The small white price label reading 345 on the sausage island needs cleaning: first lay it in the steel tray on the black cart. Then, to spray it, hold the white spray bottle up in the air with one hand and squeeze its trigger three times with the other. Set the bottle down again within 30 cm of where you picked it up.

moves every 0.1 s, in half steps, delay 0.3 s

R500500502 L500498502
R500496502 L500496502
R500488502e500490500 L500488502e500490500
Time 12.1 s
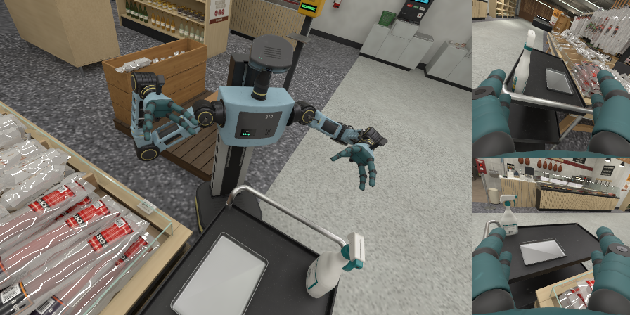C544 R470598377555512417419482444112t519434631i519566631m481566631r481434631e432667428 L616619377439507421425465556112t519566631i519434631m481434631r481566631e665658482

R500476502e500478500 L500478502e500478500
R499464504e502464500 L501464502e500464500
R501452504e500452500 L501452502e500452500
R501440504e496440499 L501438502e502442499
R501434502e494434499 L500432502e503438497
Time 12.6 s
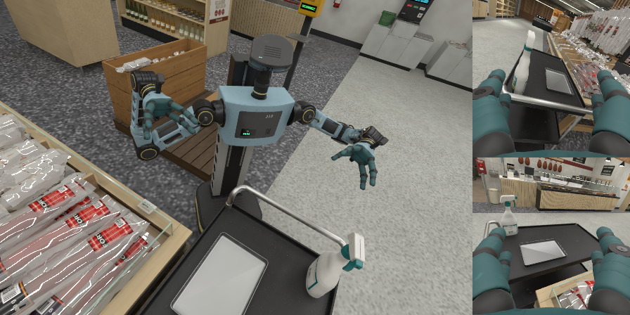C544 R470597377555512417419482444112t519434631i519566631m481566631r481434631e432666428 L616617377439507421425464555112t519566631i519434631m481434631r481566631e665656482

R500434502e494434499 L500432502e503438497
R500438502e496438499 L500438502e500442498
R500442502e500444500 L499444504e500446500
R500444502e502446500 L499446504e500446502
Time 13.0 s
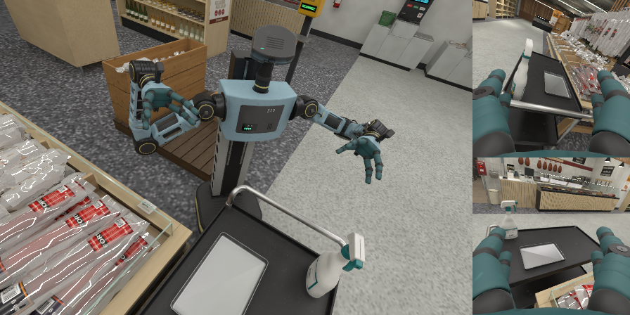C544 R470588377555512417419482444112t519434631i519566631m481566631r481434631e431657428 L616609377439507421425464555112t519566631i519434631m481434631r481566631e666648481

R500442502e502444500 L499444504e500444502
R500442502e500442500 L500440502e500442500
R500442502e500444500 L500442502e500444500
R500442502e500444500 L500442502e500444500
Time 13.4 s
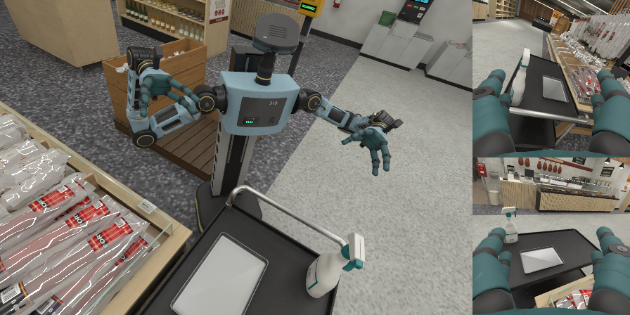C544 R470579377555512417419482444112t519434631i519566631m481566631r481434631e431647428 L616599377439507421425464555112t519566631i519434631m481434631r481566631e666639481

R500442502e500444500 L500442502e500442500
R501442504e500442500 L501442502e500442500
R501442504e500444500 L501442502e500442500
R501442504e500444500 L501442502e500444500
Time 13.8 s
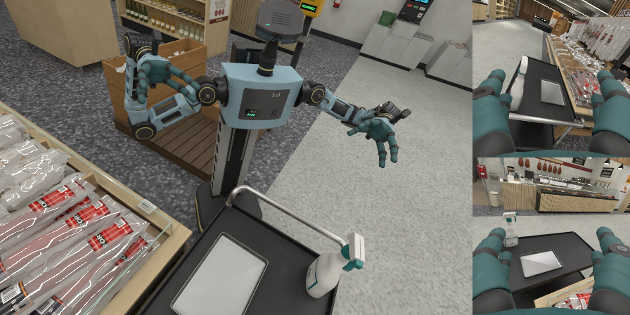C544 R470569377555512417419482444112t519434631i519566631m481566631r481434631e431638428 L616590377439507421425464555112t519566631i519434631m481434631r481566631e666629481

R500442502e500444500 L500442502e500444500
R500442502e500444500 L500442502e500444500
R500444502e502446500 L499444504e500444500
R500444502e502446500 L499444504e500444500
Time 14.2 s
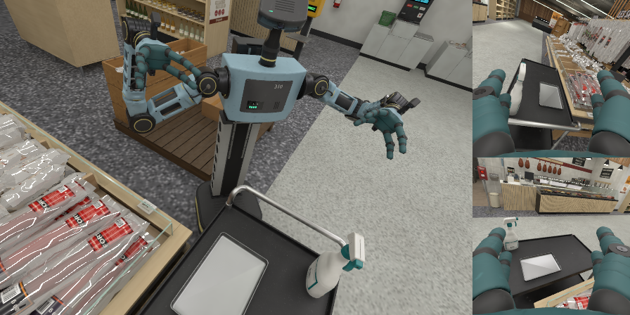C544 R470560377555512417419482444112t519434631i519566631m481566631r481434631e431629428 L616581377439507421425464555112t519566631i519434631m481434631r481566631e666620481

R499446504e502446500 L499444504e500446500
R499450504e504452501 L500450502e498450501
R499458504e508462502 L500460502e497456503
R500472502e506474501 L500472502
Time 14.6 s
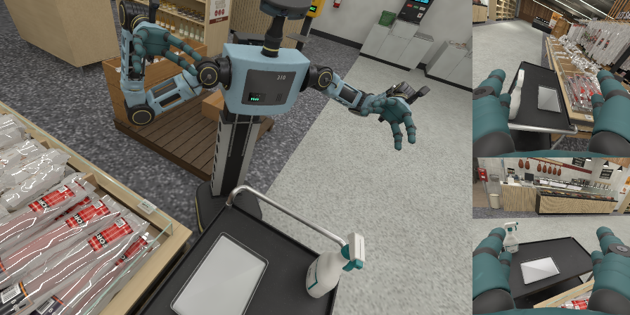C544 R470551377555512417419482444112t519434631i519566631m481566631r481434631e431620428 L616572377439507421425464555112t519566631i519434631m481434631r481566631e666611481

hold
hold
hold
hold
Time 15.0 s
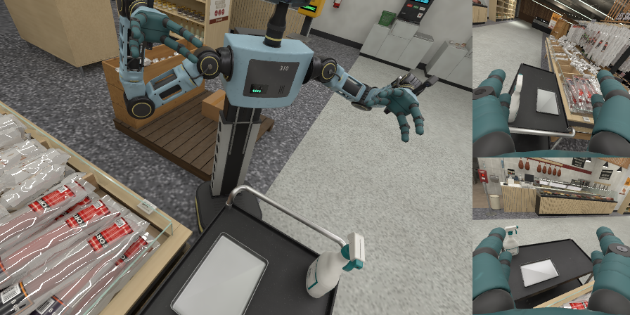C544 R470544377555512417419482444112t519434631i519566631m481566631r481434631e432613428 L616565377439507421425464555112t519566631i519434631m481434631r481566631e665604482

hold
R503496505500498498500
R511492505501494488500
R521486507505488472500e505510505
R534478511508478452500e507518512
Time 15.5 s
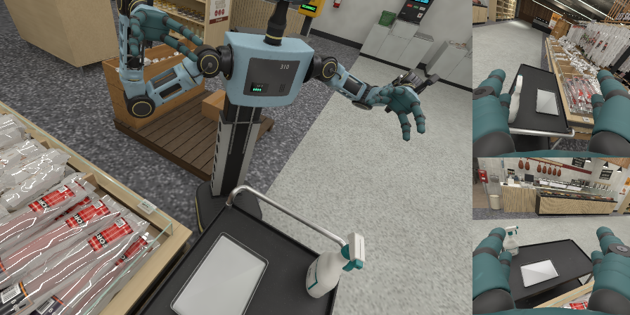C544 R470544377555512417419482444112t519434631i519566631m481566631r481434631e432613428 L616564377439507421425464555112t519566631i519434631m481434631r481566631e665603482

R543470517515468432500e510526517
R547456528523458409500e516534520
R540442537532446388500e520540526
R524428543543434367500e525546533
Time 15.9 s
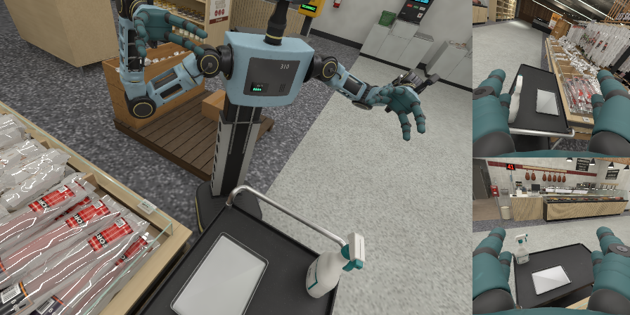C544 R474541378562505422422497438112t519434631i519566631m481566631r481434631e432614429 L616564377439507421425464555112t519566631i519434631m481434631r481566631e665603482

R495416546554420349500e527550542
R454410542565408331500e531552549
R404414530574394317500e536554556
R351434510578384303500e539554565
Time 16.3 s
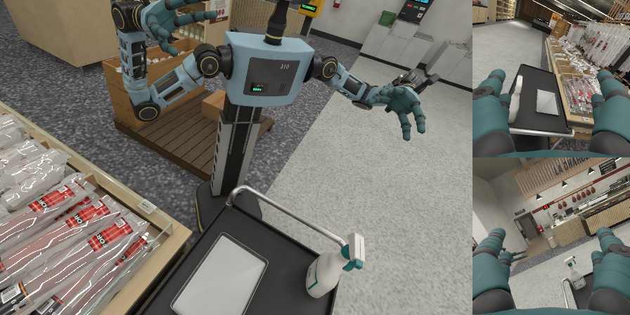C544 R481532383576474440457550424112t519434631i519566631m481566631r481434631e435619433 L616564377439507421425464555112t519566631i519434631m481434631r481566631e665603482

R300472483577374290500e542550572
R260526455569370278500
R238596433558374267500
R237672420546384258500e548534588
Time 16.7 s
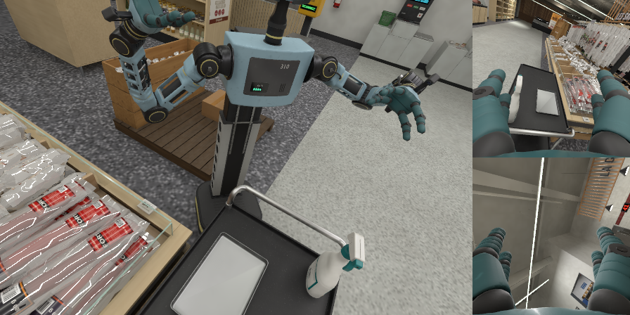C544 R466517388552426458562567458112t519434631i519566631m481566631r481434631e439627441 L616564377439507421425464556112t519566631i519434631m481434631r481566631e665603482

R262746420533402251500e549526593
R303806439523426250500e547516594
R357848469516456253500e545508592
R406858512513482266500e547504586
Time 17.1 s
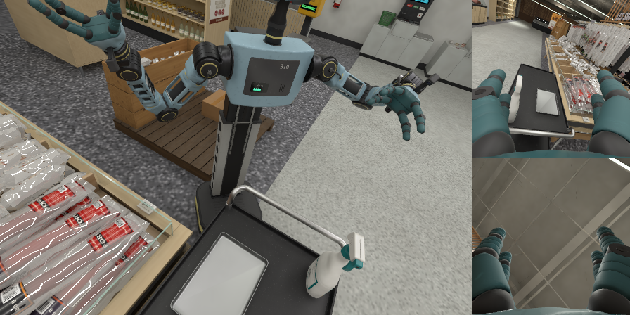C544 R424532377479422441586457527112t519434631i519566631m481566631r481434631e446634454 L616564377439507421425464556112t519566631i519434631m481434631r481566631e665603482

R432832559508504292500e551504577
R447782596501516321500e556504565
R461730614494524348500e558504556
R482684613489526370500e554500546
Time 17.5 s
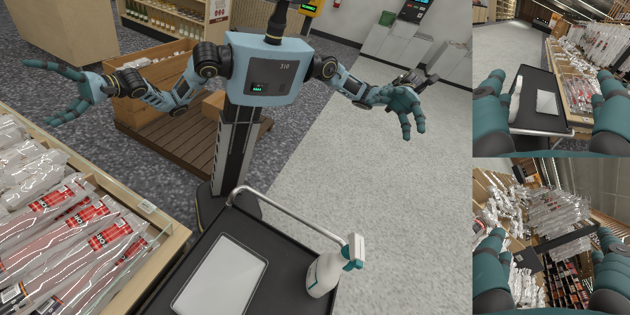C544 R400586371436494423471410532112t519434631i519566631m481566631r481434631e454636469 L616564377439507421425464556112t519566631i519434631m481434631r481566631e665603482

R499644603488524390500e550500539
R509608589487522410500e542498531
R511578571490518432500e534498523
R510552550493514453500e523498516
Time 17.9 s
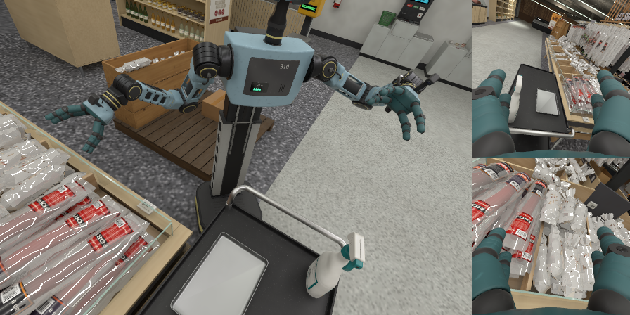C544 R394625388445545430417462541112t519434631i519566631m481566631r481434631e464637479 L616564377439507421425464556112t519566631i519434631m481434631r481566631e665603482

R505530530497508472500
hold
R500504506499502496500
hold
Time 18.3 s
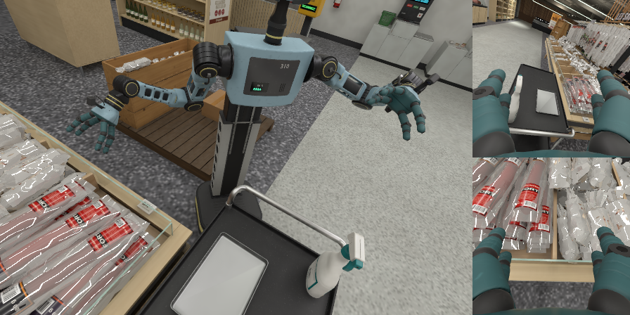C544 R396638399458559431413497550112t519434631i519566631m481566631r481434631e471637484 L616564377439507421425464556112t519566631i519434631m481434631r481566631e665603482

hold
hold
Re490490514
Re477468542
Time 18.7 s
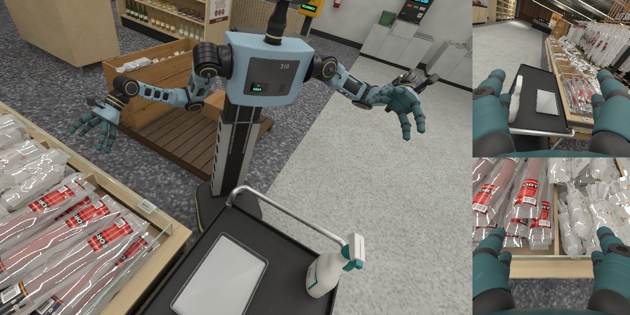C544 R396639400459560431414500551112t519434631i519566631m481566631r481434631e471636484 L616564377439507421425464555112t519566631i519434631m481434631r481566631e665603482

R498498501e461442565
Re452424577
Re448412576
Re448404569
R505500497t500507500i500493500m500493500r500507500e454410554
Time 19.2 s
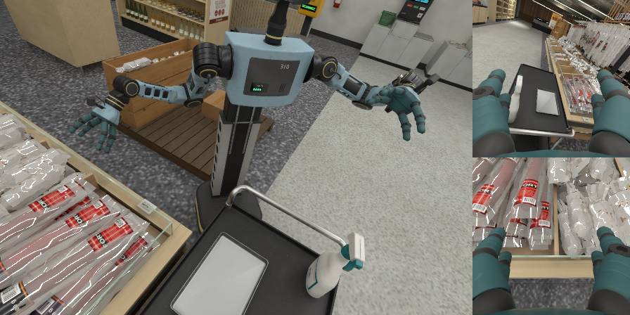C544 R396639400459560432414500551112t519434631i519566631m481566631r481434631e469633489 L616564377439507421425464555112t519566631i519434631m481434631r481566631e665603482

R515500483t500512500i500488500m500488500r500512500e468452523
R530502464t500512500i500488500m500488500r500512500
R549506442t500510500i500489500m500489500r500511500
R567516430t500504501i500494501m500494501r500506501
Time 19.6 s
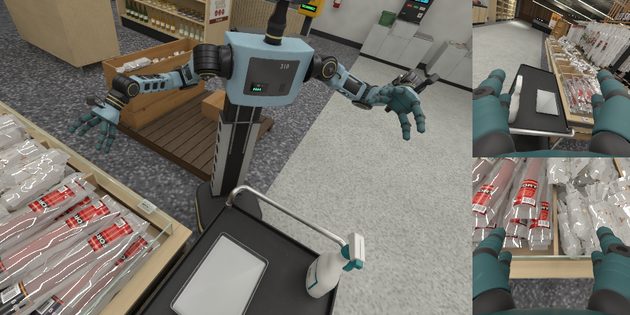C544 R396639400459560432414500551112t519436631i519565631m481565631r481435631e461619500 L616564377439507421425464556112t519566631i519434631m481434631r481566631e665603482

R584532426t500515501i500478501m500478501r500522501
R598548430t500503500i500494500m500494500r500506500
R608560438t500514499i500479499m500479499r500521499e547558460
R614564446t500494499i500508499m500508499r500492499e562554466
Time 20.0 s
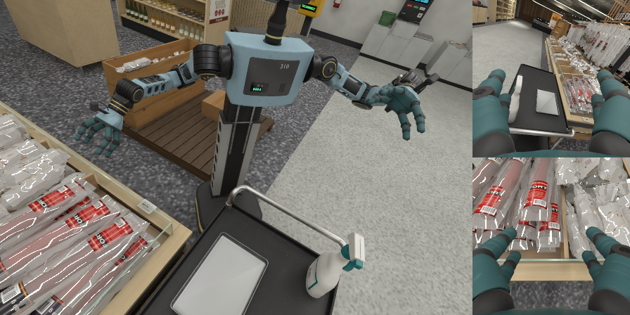C544 R403640393459560431414500551086t519449632i519551632m481551632r481449632e458620498 L616564377439507421425464555112t519566631i519434631m481434631r481566631e665603482

R621564460t500494499i500509499m500509499r500491499e578544478
R628562476r500487499e594534488
R630558491e607520502
R623560502e602506511
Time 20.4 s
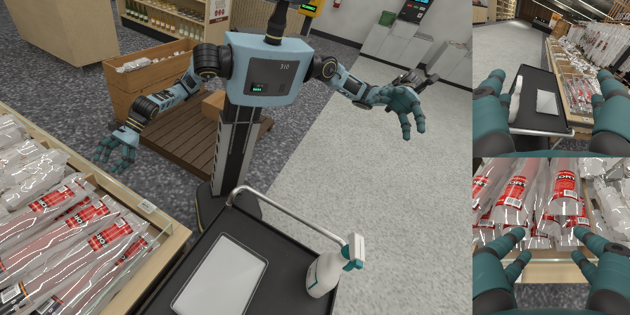C544 R419649382458560432414499551061t519459632i519536632m481536632r481464632e465630491 L616564377439507421425464555112t519566631i519434631m481434631r481566631e665603482

R595566499e566498510
R564574493e534500502
R530570489
R507560487
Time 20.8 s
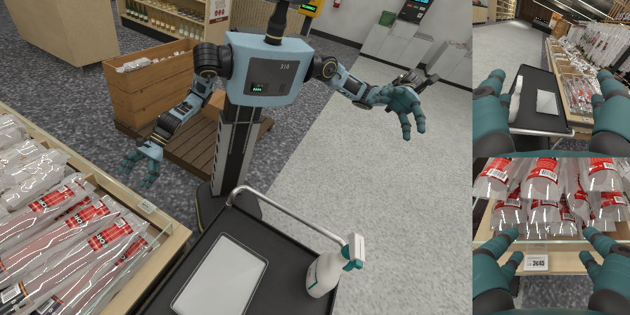C544 R439659379458560431414499552081t519451631i519548631m481548631r481452631e481634491 L616564377439507421425464555112t519566631i519434631m481434631r481566631e665603482

R498538493
hold
hold
hold
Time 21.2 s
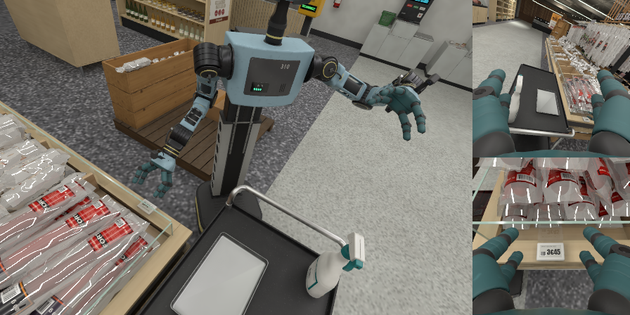C544 R447670378459560431414500551081t519451631i519548631m481548631r481451631e486635490 L616564377439507421425464555112t519566631i519434631m481434631r481566631e665603482

R498500501
hold
hold
hold
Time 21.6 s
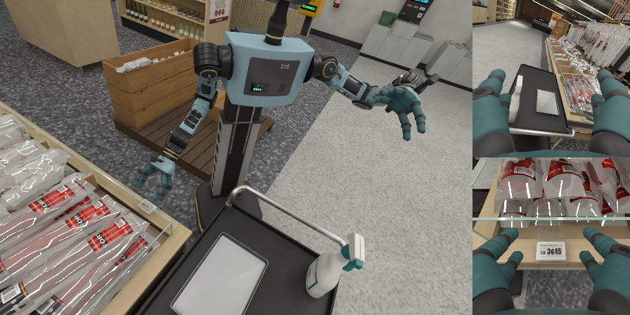C544 R447672377459560431414500551081t519451631i519548631m481549631r481451631e486635490 L616564377439507421425464555112t519566631i519434631m481434631r481566631e665603482

R498500501
hold
R496500501
hold
R498500501
hold
Rt500501500i500499500m500499500r500501500
R498512500t500503500i500496500m500496500r500504500
R495528495t500507500i500490500m500490500r500510500
R492548490t500503500i500496500m500496500r500504500
R491560485500502500500i500500499m500500499r500501500
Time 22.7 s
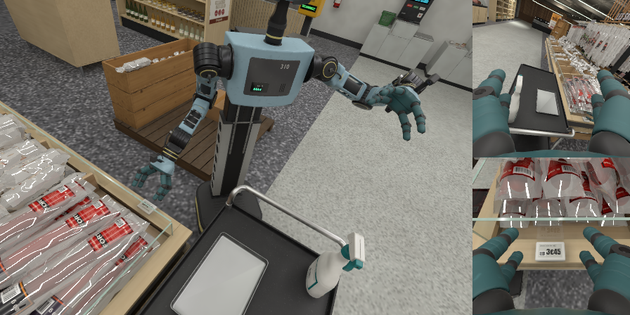C544 R447672377459560431414500551081t519451631i519548631m481548631r481451631e486635490 L616564377439507421425464555112t519566631i519434631m481434631r481566631e665603482

R491560485i500503500m500503500r500497500
R493554488r500498500e503512478
R494544492e498508483
R495538495e497506487
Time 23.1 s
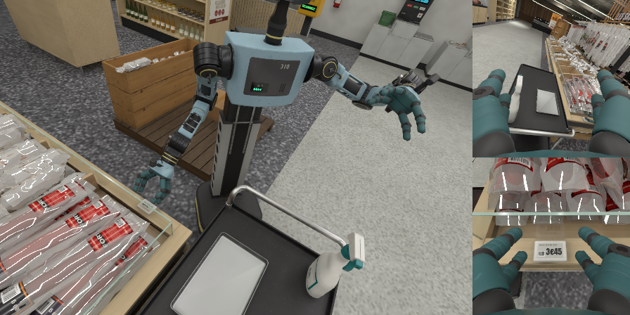C544 R446678376459560431414500551071t519456631i519543631m481543631r481457631e487637487 L616564377439507421425464555112t519566631i519434631m481434631r481566631e665603482

R497528497
hold
hold
Rt500501500i500499500m500499500r500501500
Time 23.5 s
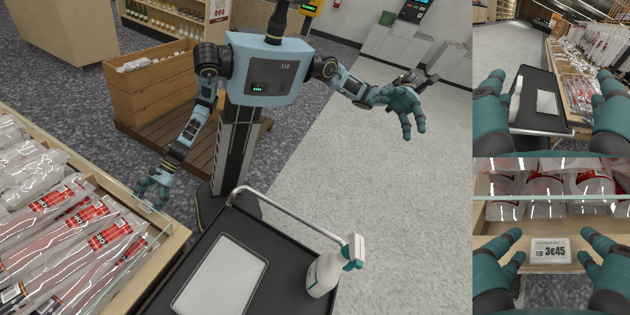C544 R445686374458560432414500552074t519455631i519545631m481545631r481455631e487638484 L616564377439507421425464555112t519566631i519434631m481434631r481566631e665603482

Rt500512500i500489500m500488500r500512500
hold
Rt500510500i500489500
Ri500495500m500495500r500505500
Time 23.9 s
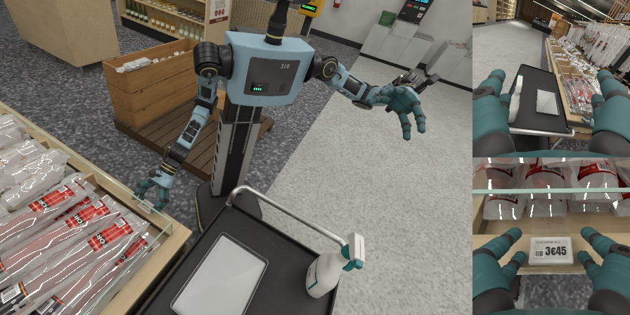C544 R445687374458560431414500552074t519455631i519545631m481545631r481455631e487639483 L616564377439507421425464556112t519566631i519434631m481434631r481566631e665603482

Rt500501500i500499500m500498500r500502500
Rt500507499i500490498m500487499r500513499
Rt500514496i500478494m500475495r500525495
Rt500519494i500470490m500466491r500534491
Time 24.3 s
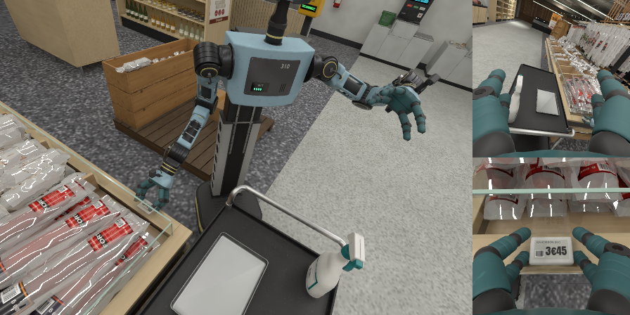C544 R445687374458560431414500552051t519467631i519534631m481539631r481461631e487639483 L616564377439507421425464556112t519566631i519434631m481434631r481566631e665603482

Rt500494501i500506501m500494500r500506500
Rm500494500r500507500
Rm500493500r500508500
Rm500491500r500510500
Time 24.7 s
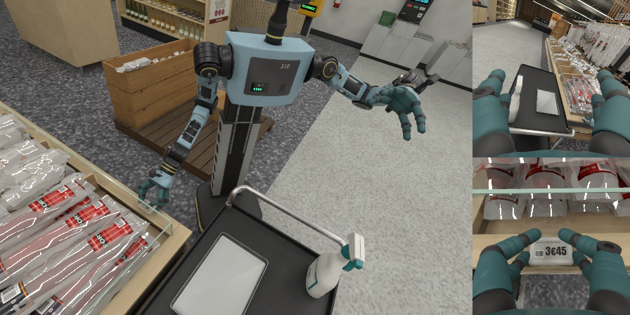C544 R445687374458560431414500552014t519483627i519512626m481537631r481463631e487639483 L616564377439507421425464556112t519566631i519434631m481434631r481566631e665603482

Rm500490499r500511499
Rm500488499r500512499
Rm500487499r500513499
Rm500486498r500514498
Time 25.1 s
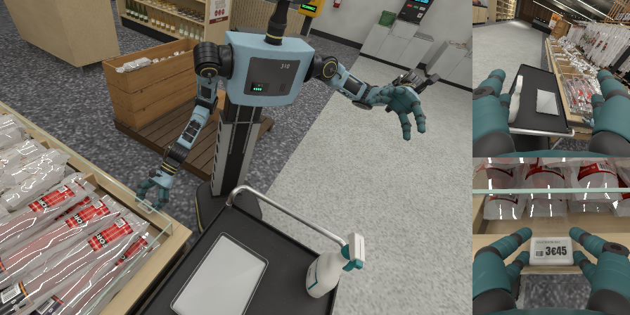C544 R445687374458560431414500552047t519468631i519531631m481538631r481462631e487639483 L616564377439507421425464556112t519566631i519434631m481434631r481566631e665603482

Rm500485498r500515498
Rm500484498r500516498
R498502501m500483498r500517498 L496502499t500493500i500507500m500507500r500493500
R499490504m500482497r500518497 L494518492501498496500t500488500i500512500m500512500r500488500
R500472506m500481497r500519497 L490536481502498492500t500489500i500512500m500512500r500488500
R511448505m500480497r500520497 L489558470503496486500t500496501i500507502m500507502r500493502
R527430498m500479497r500521497e503494511 L486576464504496483500t500485502i500524502m500524502r500476502
R554422482m500478496r500522496e504500501 L484592455507494479500t500494501i500508501m500508501r500492501
R578422468m500477496r500523496e510508484 L481604450508494477500t500485500i500521499m500521499r500479499
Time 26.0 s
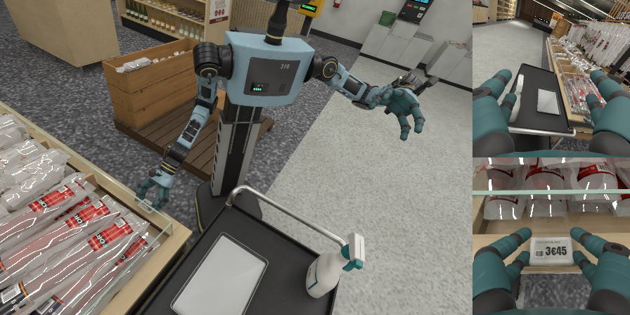C544 R445686374458560432414500552048t519468631i519532631m481537631r481463631e487639484 L616566376439508421424465555095t519555631i519444631m481444631r481556631e665603482

R596424452r500524496e506516467 L481612446508494475500t500507498i500490497m500490497r500510497
R605428444500496500500m500476495r500525495e514522452 L479616443508492475500i500488498m500488498r500512498
R607436434500490500500m500475495r500526495e515526440 L480616441509492473500
R605444425499482498500m500474495r500527495e515528430 L480616441509492473500
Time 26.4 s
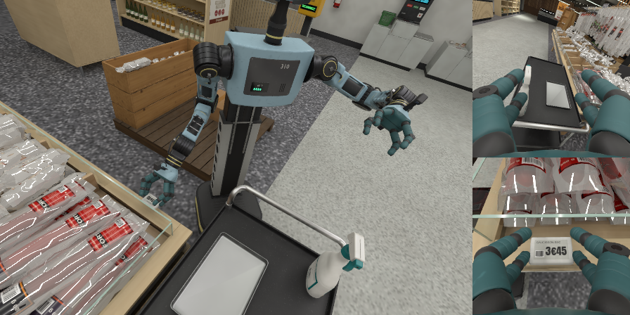C544 R452675372458560432414500552048t519468631i519532631m481537631r481463631e488638485 L614580369442517420420471552070t519545633i519459633m481459633r481541633e665603479

R602456414499472498500m500473494r500528494e505528421 L479616443509492473500
R597466407500464498500m500472494e493526414 L477616443509492473500
R595474400500456500500m500471493r500529493e480524406 L477618443509492473500
R592480395500452500500m500470493r500530493e473518401 L477616443507492473500
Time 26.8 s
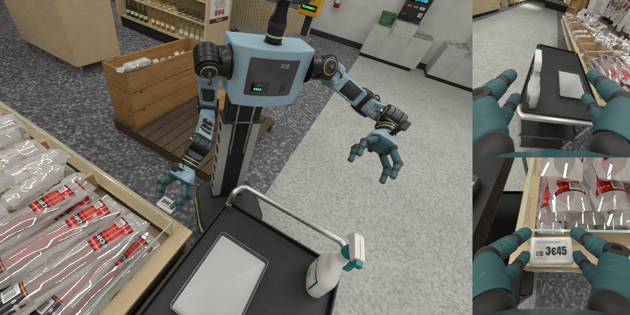C544 R469664362461560430413499548048t519468631i519532631m481537631r481463631e491642476 L611599359448527419414481548088t519553631i519448631m481448631r481552631e663608472

R591484393498450500500m500469493r500531493e472512396 L477614443506494475500
R591484393499450498500m500468492r500532492e473506392 L477606443506494477500
R589484392499450498500e474498388 L475594444506494483500
R591484393500450498500m500467491r500533491e477490385 L476578447505496489500
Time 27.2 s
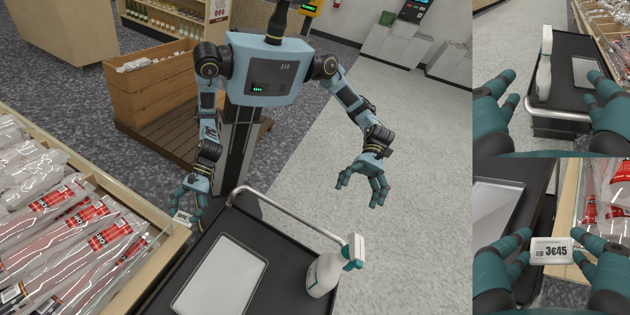C544 R485660346476560424404499529048t519468631i519532631m481537631r481463631e489646462 L608618349456538418411491544090t519553631i519447631m481447631r481553631e657615464

R588484394500450498500m500466491r500534491e481482384 L478558455
R585486398499452498500m500465490e485476387 L482540465501498496500
R573500407499458498500m500464490r500535490 L487522478
R559516422499468498500r500536489 L494510490
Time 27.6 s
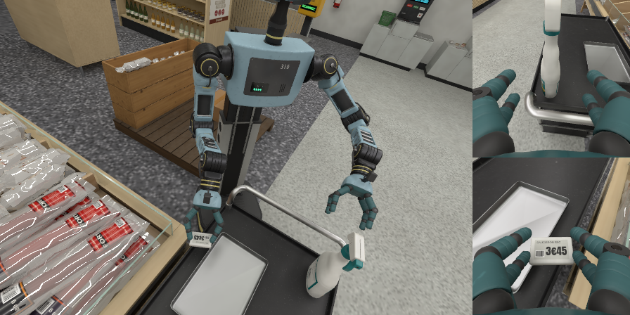C544 R501658329497561420400499503048t519468631i519532631m481537631r481463631e486646444 L605634340462545419409499541090t519553631i519447631m481447631r481553631e650620457

R536532445499480498500m500463489r500537489
R521536466m500462488r500538489
R508528483m500461488r500538488
Rr500539488
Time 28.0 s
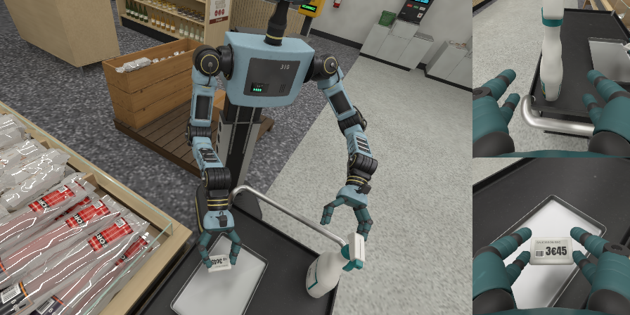C544 R514657313516561422402499480048t519468631i519532631m481537631r481463631e485642428 L603639335464546419409500541090t519553631i519447631m481447631r481553631e646622452

Rm500460487r500540487
Rm500459486
Rm500458486r500541486
Rr500542486
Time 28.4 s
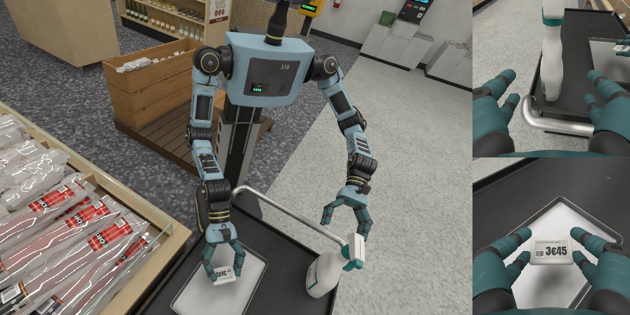C544 R517662308519560423403500476048t519468631i519532631m481537631r481463631e485641424 L603639335464546419409500541090t519553631i519447631m481447631r481553631e646622452

Rm500457485r500542485
Rr500543485
R501498504m500456485 L497498503
hold
hold
R500498502 L499498504
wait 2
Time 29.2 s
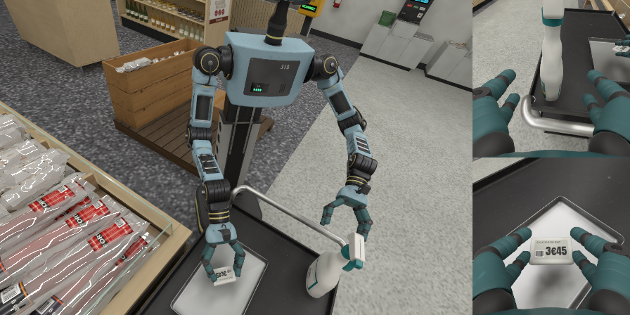C544 R517662308520560422403500476048t519468631i519532631m481537631r481463631e486641424 L603639335464546419409500541090t519553631i519447631m481447631r481553631e646622452

R500502502
R500514500
R502530500
R504542499
R504546499
R502542499
